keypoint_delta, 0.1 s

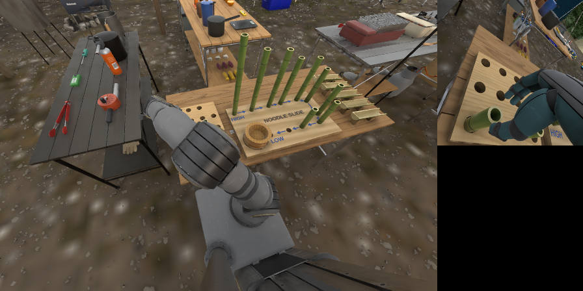R -192 519 444, 0 100 0, 15 0 99, 41, tips 13 13 105, 17 66 105, 4 66 106. Base. Head -17 59. Camera 653, 0 85 52, 100 0 0

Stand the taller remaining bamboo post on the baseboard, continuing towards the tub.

R501530500t500500500i500500500m500500500 B500500500 E501500
